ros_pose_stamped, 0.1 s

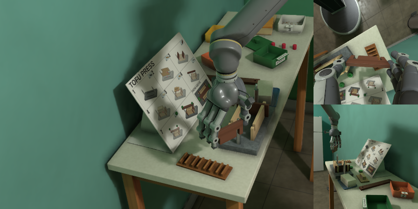R 472 213 175, 0 0 -100, 42 91 0, 114, tips 0 -63 180, 30 79 178, 0 73 179, -30 78 178. Base. Camera -20 1197 1015, 51 -66 -55, -83 -54 -12
pose: {position: {x: 0.4716, y: 0.2132, z: 0.1748}, orientation: {x: 0.214, y: 0.977, z: 0.000, w: 0.002}}
gripper: {position: 0.1135}
thumb: {thumb_x: 0.0000, thumb_y: -0.0634, thumb_z: 0.1804}
index: {index_x: 0.0303, index_y: 0.0792, index_z: 0.1781}
middle: {middle_x: 0.0000, middle_y: 0.0734, middle_z: 0.1790}
ring: {ring_x: -0.0303, ring_y: 0.0785, ring_z: 0.1781}
base: {forward: 0.0000, left: 0.0000, turn_left: 0.000}

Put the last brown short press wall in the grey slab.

pose: {position: {x: 0.4737, y: 0.1925, z: 0.1931}, orientation: {x: 0.290, y: 0.957, z: -0.001, w: 0.000}}
gripper: {position: 0.0991}
thumb: {thumb_x: 0.0000, thumb_y: -0.0537, thumb_z: 0.1811}
index: {index_x: 0.0303, index_y: 0.0787, index_z: 0.1777}
middle: {middle_x: 0.0000, middle_y: 0.0600, middle_z: 0.1808}
ring: {ring_x: -0.0303, ring_y: 0.0788, ring_z: 0.1778}
base: {forward: 0.0001, left: 0.0000, turn_left: 0.000}
